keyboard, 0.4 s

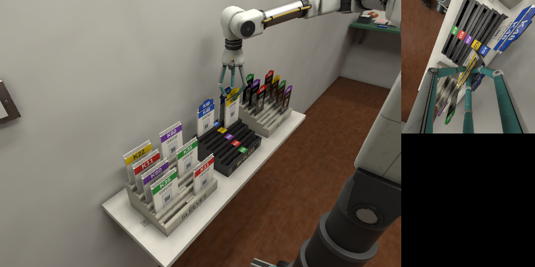R 126 473 863, 5 100 4, -77 2 63, 2, tips 0 -11 199, 3 4 199, -5 4 198. Base. Camera 698, 0 60 80, 100 0 0

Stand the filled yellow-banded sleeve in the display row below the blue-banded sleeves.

> d4 f8 w4 k1 j1
